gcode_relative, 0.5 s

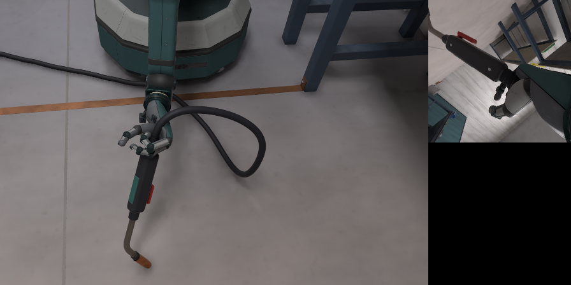R 750 -216 349, 60 -77 19, 79 61 -2, 4, tips 9 16 124, 19 34 105, 5 38 66. Base. Camera 1254 -224 1102, -54 20 -81, 22 97 10

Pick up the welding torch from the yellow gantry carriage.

G91 G1 X-27.5 Y-25.2 Z36.2 A-7.1 B9.8 C-3.2 S4.4
M100 (thumb) -5.3 1.0 0.1
M100 (index) -0.5 -0.1 -2.5
M100 (middle) 0.7 1.2 1.3
